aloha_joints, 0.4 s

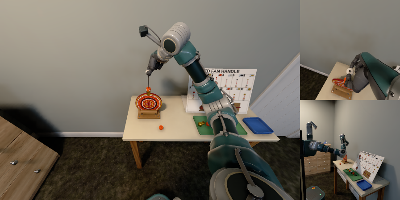R joints 64 49 -24 111 56 -103 69, 562 -229 312, 19 38 -90, 89 -45 0, 9, tips 17 29 108, 18 62 108, 7 43 65, -10 41 57, -21 41 53. Torso joints 527. Base. Head -25 42. Camera 127 -40 556, 67 -31 -67, -42 -91 0
[1.124, 0.862, -0.423, 1.936, 0.981, -1.803, 1.204, 0.09, 0.017, 0.029, 0.108, 0.018, 0.062, 0.108, 0.007, 0.043, 0.065, -0.010, 0.041, 0.057, -0.021, 0.041, 0.053, 0.527, 0.000, 0.000, 0.000, -0.437, 0.732]

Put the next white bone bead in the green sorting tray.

[1.115, 0.950, -0.316, 1.940, 1.076, -1.838, 1.143, 0.00, 0.019, 0.034, 0.103, 0.018, 0.058, 0.105, 0.007, 0.044, 0.063, -0.010, 0.043, 0.056, -0.021, 0.042, 0.051, 0.527, 0.000, 0.000, 0.001, -0.435, 0.733]
